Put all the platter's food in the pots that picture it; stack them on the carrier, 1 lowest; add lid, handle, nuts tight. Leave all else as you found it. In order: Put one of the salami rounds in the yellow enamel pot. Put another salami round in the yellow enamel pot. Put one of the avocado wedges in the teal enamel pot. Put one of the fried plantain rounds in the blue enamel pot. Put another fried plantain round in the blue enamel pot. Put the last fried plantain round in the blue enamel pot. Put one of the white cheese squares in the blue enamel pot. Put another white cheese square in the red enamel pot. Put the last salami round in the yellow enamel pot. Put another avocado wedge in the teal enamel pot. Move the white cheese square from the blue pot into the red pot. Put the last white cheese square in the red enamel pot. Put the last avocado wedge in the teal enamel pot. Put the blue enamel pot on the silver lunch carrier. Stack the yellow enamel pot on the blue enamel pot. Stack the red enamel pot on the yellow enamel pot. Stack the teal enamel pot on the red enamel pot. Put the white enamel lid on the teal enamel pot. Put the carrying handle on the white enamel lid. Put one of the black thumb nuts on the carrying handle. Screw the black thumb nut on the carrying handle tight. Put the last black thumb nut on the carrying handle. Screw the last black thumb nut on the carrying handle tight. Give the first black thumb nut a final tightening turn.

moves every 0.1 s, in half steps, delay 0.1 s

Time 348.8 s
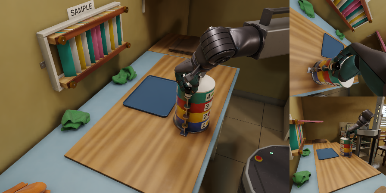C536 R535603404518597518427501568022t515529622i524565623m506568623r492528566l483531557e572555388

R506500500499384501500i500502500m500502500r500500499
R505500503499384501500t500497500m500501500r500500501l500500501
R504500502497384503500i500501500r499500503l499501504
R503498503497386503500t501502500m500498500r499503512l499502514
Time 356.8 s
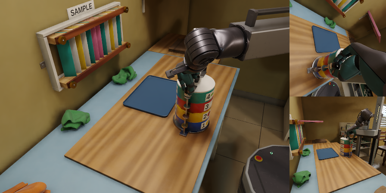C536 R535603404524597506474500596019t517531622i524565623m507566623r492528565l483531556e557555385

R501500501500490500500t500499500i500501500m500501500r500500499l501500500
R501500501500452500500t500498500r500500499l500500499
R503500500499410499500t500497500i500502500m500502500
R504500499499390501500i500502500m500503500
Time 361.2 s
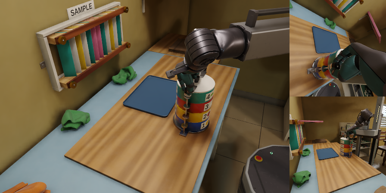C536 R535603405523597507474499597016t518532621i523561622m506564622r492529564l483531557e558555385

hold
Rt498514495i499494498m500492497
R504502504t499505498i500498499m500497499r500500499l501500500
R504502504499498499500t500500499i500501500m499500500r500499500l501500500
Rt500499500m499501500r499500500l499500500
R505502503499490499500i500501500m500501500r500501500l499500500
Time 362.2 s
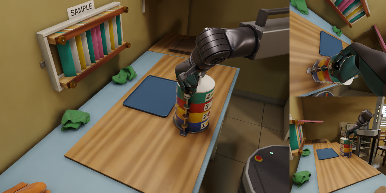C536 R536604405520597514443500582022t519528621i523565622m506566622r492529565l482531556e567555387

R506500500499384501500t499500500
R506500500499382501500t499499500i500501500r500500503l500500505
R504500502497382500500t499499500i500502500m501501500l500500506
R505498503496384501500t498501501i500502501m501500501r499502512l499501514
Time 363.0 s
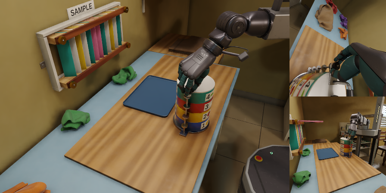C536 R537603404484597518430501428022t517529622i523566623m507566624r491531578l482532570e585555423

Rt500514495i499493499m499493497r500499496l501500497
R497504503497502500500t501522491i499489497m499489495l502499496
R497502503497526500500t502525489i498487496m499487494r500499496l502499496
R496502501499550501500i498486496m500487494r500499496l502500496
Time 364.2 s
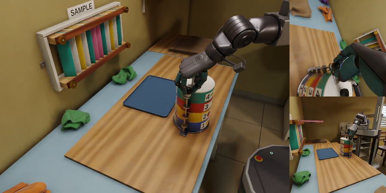C536 R536603404497597523401500488017t516532621i524563623m507565623r492528567l483530558e588555407

R497502505500504500500t502513496m499493498r500500497
R497502505500526500500r500500497
R495502507501550499500t502516494i498492498m499492497
R495502507501562499500t503516494
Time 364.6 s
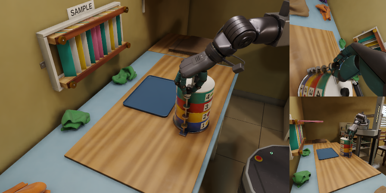C536 R536603404500597523400500501018t516531621i524563623m506565623r492528564l483531557e586555403

R495502507501566499500i498491498m500492497
R495502507501566499500t502517494
R497502508501562499500i499490497
R498502507501540499500
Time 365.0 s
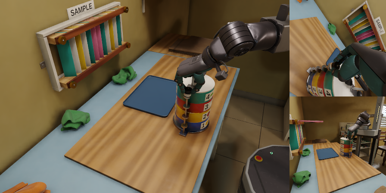C536 R536604404510597521409500542017t517531621i523563623m506564622r492528564l483531557e580555395

hold
hold
R498502507500526500500t504519493i498492498
R498502507500552500500
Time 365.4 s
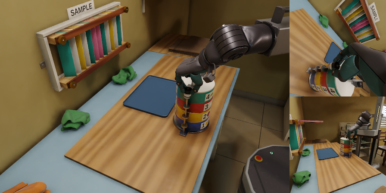C536 R535604404514597519419500559017t516531622i524562622m507564622r492528564l483531557e575555390

R497502508500562497500i498491498
R497502508500562497500
R498502507500564497500
R500502508500560497500t504518494i498492498m499493498
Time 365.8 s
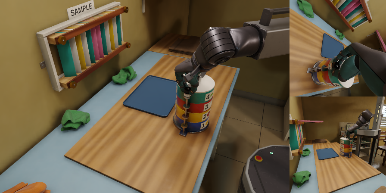C536 R535604404521597511453500588017t516531622i524562622m507564622r492528564l483531557e562555386

R501502507500538497500t505516494i498493498m499494498
hold
Rt505515494i498494498m500495498
R501502504t504514495m500496499
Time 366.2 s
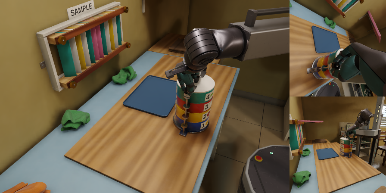C536 R535604405523597506474500597017t516530622i524562622m506564623r492528564l483531557e557555385

Rt503511496i499495499m500497499
Rt501504499i500498500m500499500r500500499
R501502504500498500500t499500500i501500500m500501500r500500501l499500500
Rt499500500i500501500r499500500l499500500
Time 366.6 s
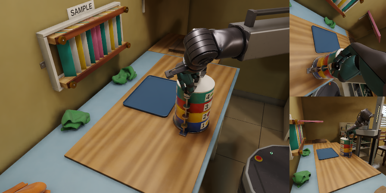C536 R535603405523597507474500597019t517529622i524562623m506564623r492528564l483531557e557555385

R501502501499490499500t500501500m500501500r500500499l501500500
R500502500499452499500t500500499i500501500m500502500r500500499l501500500
R501502499499410499500t500498500i500503500m500504500
R504500499497388500500t500498500i500503500
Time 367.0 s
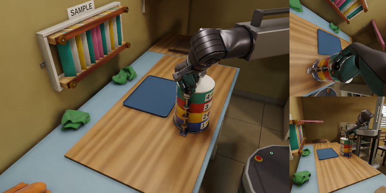C536 R535604405521597514443500582023t517527622i524564623m506566623r492528564l483531556e567556387

R504500499497382500500t500498500
R506500500499382501500t499499500i500502500m500501500r500500503l500500506
R506500500499384501500i500502500m500501500r499501509l500500505
R504498502497384503500i500502500l500501509
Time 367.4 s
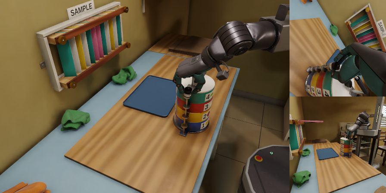C536 R536604405504597524401502510028t516525622i524568623m506569623r492528568l482531560e585556402

R504498502497384503500t499502500i499500500m500498500r499503510l500502511
R504500504497384503500t499505500i500498500m500495500
R501500507496392501500l500501505
R495502507496430501500i500497500m501500500
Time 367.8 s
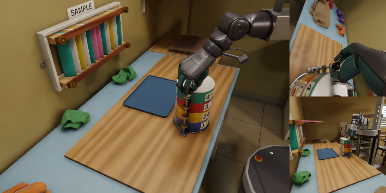C536 R536603404485597519426502433023t517529622i524567623m506567623r491531579l482532570e586555421

R494504505497472503500t498503500i500497500r500500499
Rt499499500m500501500
R497504503497502500500t500506498i499499500m499495499l500501500
R496504501499526499500t501520493i498493498m499488496r500499496l501500497
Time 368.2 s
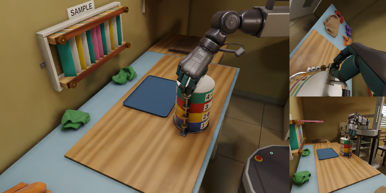C536 R536603405482597516434500425020t516530621i524564623m506566623r491532579l482532570e585555424

R496504501500550500500t503531486i498486496m499483493l501499496
R494502500499562501500t504531485i498486495r500499496l501499496
R493502501499566501500t505529486i498487496m499483493r500499496l501499496
R493502501500568500500t506527488i498488497m500485494r500499496l501500496
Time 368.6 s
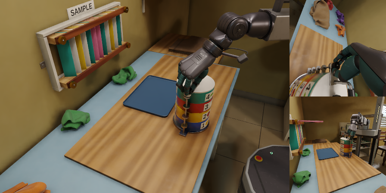C536 R536604404491597521409500458016t513532621i524562622m506564622r491530574l483531565e588556415

R493502504501562501500t507525489i498490497m500486494r500499496l501500496
R493502504501540501500t506522491i498492498m500488495r500499496l501500496
R496502504t506517494i498495499m499491497r500499496l501500496
Rt506514495i499496499m500493497r500499496l500500497
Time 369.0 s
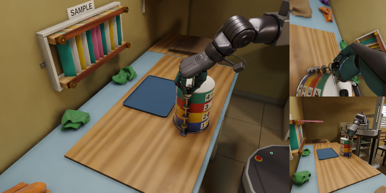C536 R536604404497597524401500487017t514531621i524563622m506564623r491529570l484531559e588556407

Rt505512496i499497499m500494498r500499496l500500498
R496502504500504500500t504509497i499498499m500495498r500500496
R494502503500528500500t504512496i499496499m500494497r500500496
R494502503500552500500t504517494i498494499m500491497
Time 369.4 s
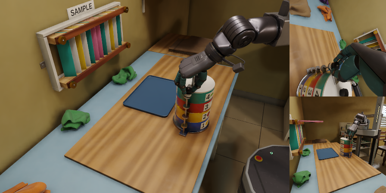C536 R536604404499597524400500495018t515531621i524563622m506564623r492528566l483531557e587556405

R494502503500564500500t505521492i498491498m499489496
R494502503500566500500t505523491r500501497
R496502504501566499500t505522492
R496502504501562499500t506520492i498493498m500491496
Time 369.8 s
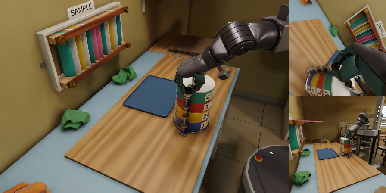C536 R535604404510597521409500541016t514531621i524563622m505563623r492529565l483531556e580556395

R496500504501540499500t506519493r500500498
R497500505500516500500t506518494i498494499m500492497
Rt507517494
R498502504t507516494i499495498m500493497
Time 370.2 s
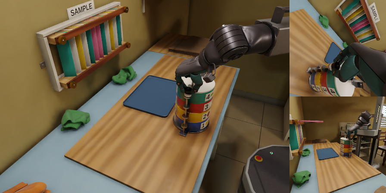C536 R535604404513597520418500557017t514531622i523563623m505563623r492529564l483531556e577555392

R498502504501506499500t506514496i499496499m501494498
R498502504500526497500t506513496i499497499
R496502504499550499500t506514495i499495499
R496502504500562500500
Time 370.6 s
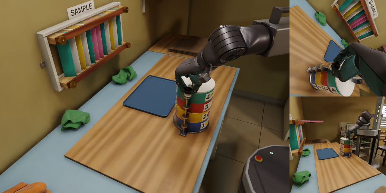C536 R535604404517597516430500571018t514531622i524564623m507564623r492529564l483531556e572555389

R497502505501564499500t507514495
R496500504501564499500
R496500504500558500500
R496500504499538499500
